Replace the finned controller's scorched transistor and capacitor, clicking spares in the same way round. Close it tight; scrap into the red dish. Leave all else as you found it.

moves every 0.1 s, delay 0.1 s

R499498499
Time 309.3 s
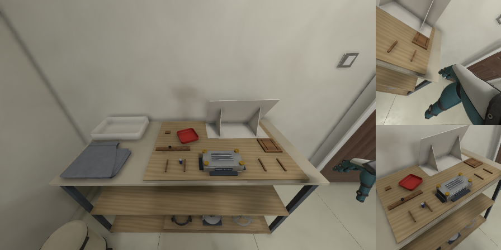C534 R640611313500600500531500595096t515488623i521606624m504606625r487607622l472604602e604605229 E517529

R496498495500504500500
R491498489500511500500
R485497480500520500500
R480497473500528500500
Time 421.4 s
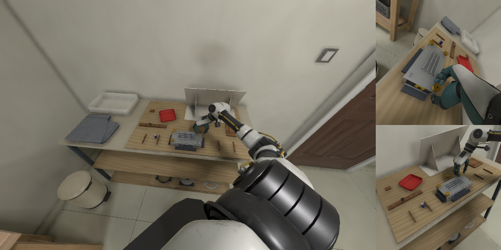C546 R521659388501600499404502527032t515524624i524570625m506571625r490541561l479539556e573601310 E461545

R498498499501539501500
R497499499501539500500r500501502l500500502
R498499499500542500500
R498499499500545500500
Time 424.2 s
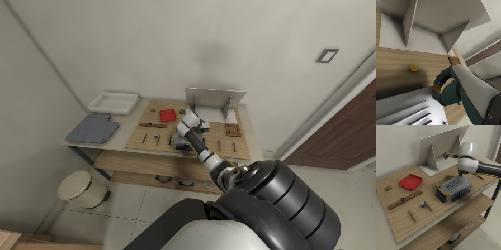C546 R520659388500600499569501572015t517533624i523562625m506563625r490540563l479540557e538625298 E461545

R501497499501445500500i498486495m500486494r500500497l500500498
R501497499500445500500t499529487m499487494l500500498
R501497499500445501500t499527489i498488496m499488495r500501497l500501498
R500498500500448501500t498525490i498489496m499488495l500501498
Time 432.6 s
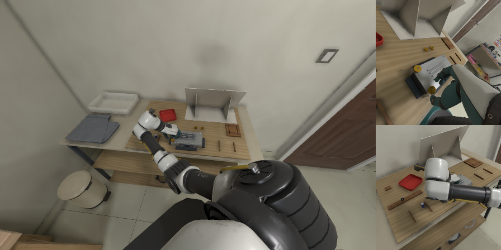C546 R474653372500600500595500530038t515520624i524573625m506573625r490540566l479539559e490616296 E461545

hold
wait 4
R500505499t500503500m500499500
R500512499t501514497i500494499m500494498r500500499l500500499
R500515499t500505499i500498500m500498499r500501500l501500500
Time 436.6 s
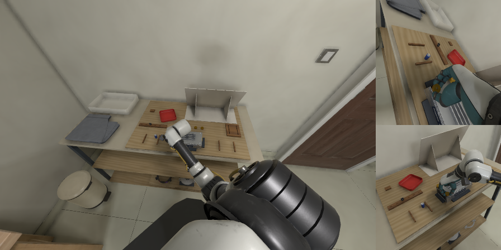C546 R474660373500600501432500573014t514532624i525562625m506561625r490543556l478542551e532629290 E461545

R500498499499445500500t502525491i497488496m500488495
R500498499499446500500t502523491i497489496
R500498499499445501500m500489495
R500498499499445500500t502521492i498490496
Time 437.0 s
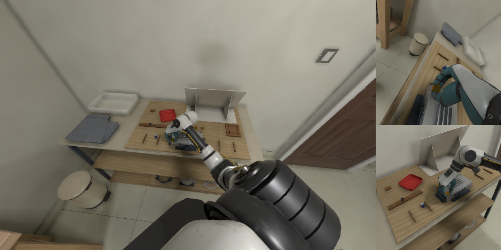C546 R474659373500600500401500516015t514532624i524562625m506562625r490543556l478542551e535623302 E461545

R500498499500445500500t502520493i498490497m499490496
R500498499500449500500
R500497499500466501500t503522492m500489495
Rt502521492i498489496
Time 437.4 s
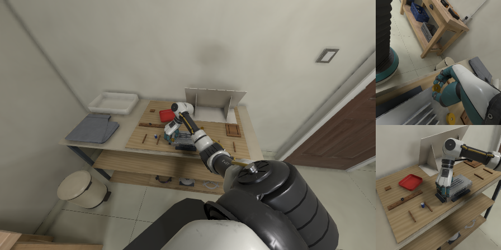C546 R474659373500600500420500439015t515532624i524562625m505561625r490543556l478542551e520611317 E461545

hold
R501498498500500499500
hold
hold
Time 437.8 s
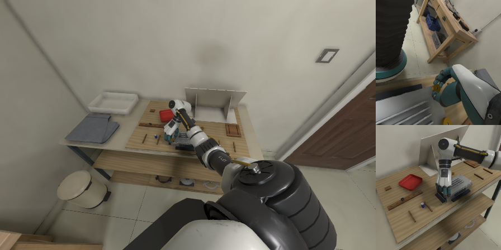C546 R474659373499600500424499435015t515532624i524562625m507562625r490543556l478542551e519611318 E461545

R500498498500503500500t501511497i499495499m500494498
R500498498500508500500t501500500i500500501m500499500
R501498498500525500500t500498500i500502500m500502500
R501499499500543499500t500497500i500504500m500504500
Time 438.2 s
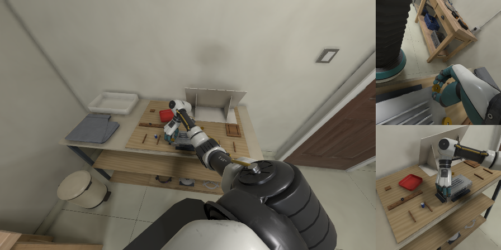C546 R474659372499600499421499438017t514531624i525562625m507562625r490543556l478542551e520611317 E461545

R501499498500554500500t501494500i500507500m500507500r500499502l500499501
R500498498501557500500t501494500i499507500m500506500r500497503l501497503
R499498498501557501500t501494500i499503500m500504500r500498506l501498505
R498498498500557501500t500497500m500501500r500499504
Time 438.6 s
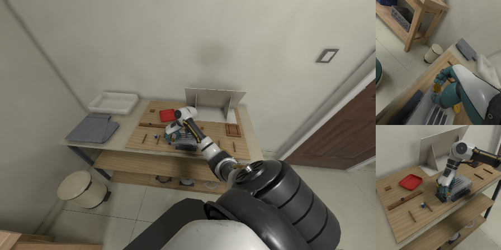C546 R475659373501600499400501499029t515525624i524570626m507569625r490541558l478540552e534621306 E461545

R498498498500557500500t500500501l500500502
R498498499501557500500t500501500r500500502l500500502
R499499499501558500500r500500502
R499499499501558499500t500501500r500500502
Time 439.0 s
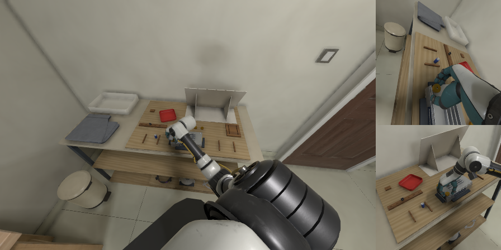C546 R474659372499600499428500569032t515523625i524570625m507570625r490540562l478539556e531629290 E461545

R499499499500557499500r500500502l500500502
R498498499500556499500r500500502
R499498499500557499500r500500502
R498499499500557498500
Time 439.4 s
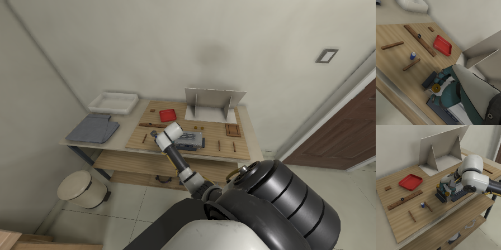C546 R475659373498600499498501600031t515524624i524570625m507570625r490540565l478539559e514631281 E461545

R498499500500557498500
R498499500500557499500
R499499500500557499500
R500498499499554499500
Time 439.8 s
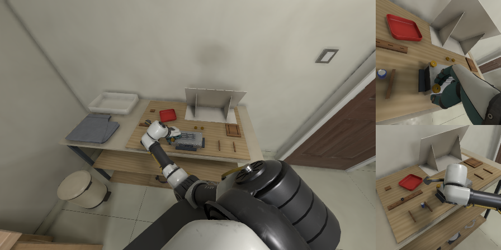C546 R474659373499600500569501573031t515524624i524570625m507570625r490540566l478539559e499625286 E461545

R501499498499536499500
Rm499500500
hold
hold
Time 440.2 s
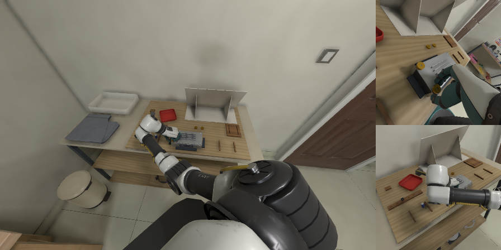C546 R475659373500600500596500530031t515524624i524569625m506570625r490540566l478539559e492616296 E461545

hold
R499498499500499500500t500505500i500495500m500495500
R499498499500497500500
R500498499500496500500t500505500i500495500m500495500
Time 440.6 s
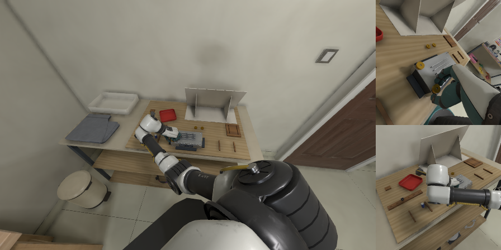C546 R474659373500600500595500530029t515525625i524569625m506569625r490540566l478539559e491616296 E461545

R500498498500495500500t500505500i500495500m500495500
R500498498500493500500
R500499498500488500500t501512496i499495498m500496498r500500499l501500499
R500499499500472500500t502524491i498489496m500490495r500500497l501501497
